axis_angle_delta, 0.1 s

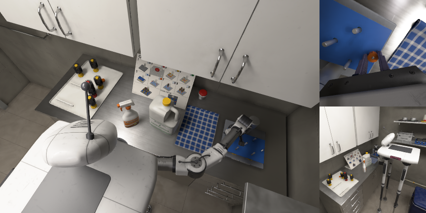R 635 -535 62, 0 0 -100, -60 80 0, 28. Base. Camera 66 -248 1124, 51 16 -85, 34 -94 3

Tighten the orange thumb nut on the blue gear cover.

position: 0.0 0.0 0.0; rotation: 0.03 0.05 1.00 0.6; gripper: 2.0
base: 0.0 0.0 0.0
